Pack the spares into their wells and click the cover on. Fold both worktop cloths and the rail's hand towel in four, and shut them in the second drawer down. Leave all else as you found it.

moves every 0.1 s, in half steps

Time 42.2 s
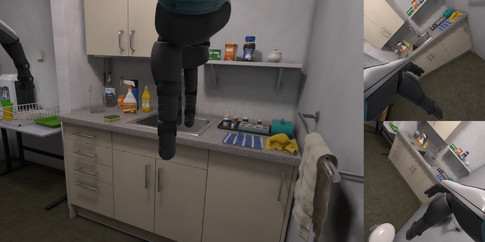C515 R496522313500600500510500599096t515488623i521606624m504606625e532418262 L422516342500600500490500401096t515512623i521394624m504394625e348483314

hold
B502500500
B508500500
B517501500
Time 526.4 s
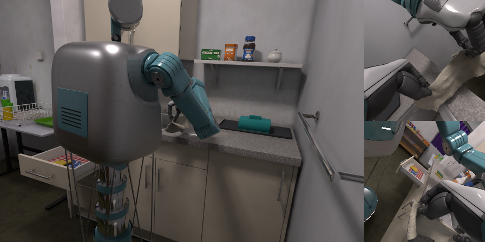C515 R488576543497600501413497549000t516541623i523553626m505551624e520565474 L505576574503600498413503549002t513467625i518451625m505449624e412537570

B449545518
B450544518
B451543518
B454541517
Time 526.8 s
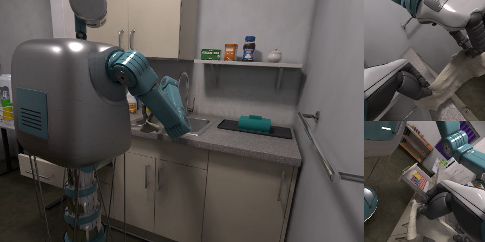C515 R450576537497600501410497543000t516541623i523553626m505551624e491565471 L466576569503600498410503544002t513467625i518451625m505449624e378537560

Lm500505498 B457538515
B461534514
B465531513
B470527511
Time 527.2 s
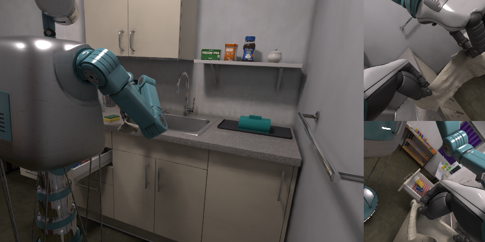C515 R424576531497600501408497539000t516541623i523553626m505551624e468565467 L438576564503600499408503540002t513467625i518451625m504449624e351537551

B476522509
B482516507
B488511504
B493506502
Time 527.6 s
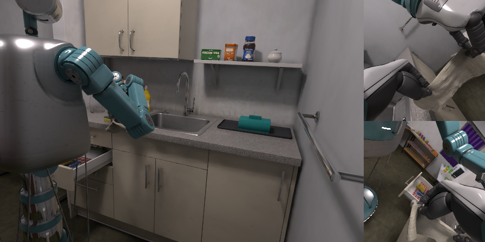C515 R411576528497600501407497537000t516541623i523553626m505551624e457565465 L425576561503600499407504538002t513467625i518451625m504449624e338537546

B498504501
B499510501
B498521502
B496532503
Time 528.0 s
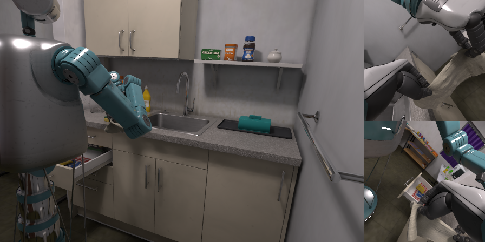C515 R407576530496600501407496537000t516541623i523553626m505551624e452565466 L421576563503600499407503537002t513467625i518451625m504449624e332537547

B494542503
B493550504
B492556505
B492561505
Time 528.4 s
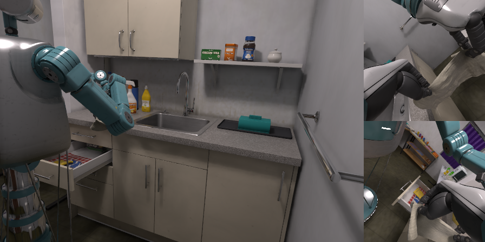C515 R385576537497600501407497536000t516541623i523553626m505551624e431565474 L398576570503600499407503536002t513467625i518451625m504449624e311537554

B491564505
B491564506
B492562506
B492559505
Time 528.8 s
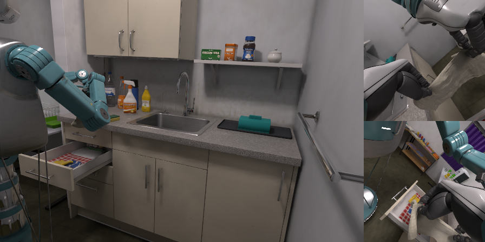C515 R356576546497600501406497534000t516541623i523553626m505551624e403565484 L368576579503600499406503535002t513467625i518451625m504449624e281537561

B493554504
B494547504
B495539504
B496530503
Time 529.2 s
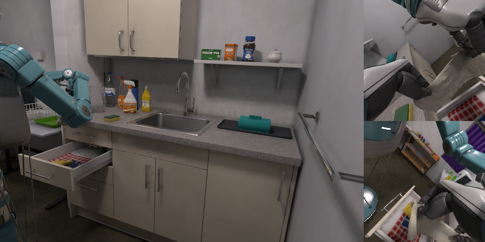C515 R335576552497600500406497533000t516541623i523553626m505551624e382565491 L347576586503600499406504533002t513467625i518451625m504449624e259537567

B497519502
B499508501
hold
hold
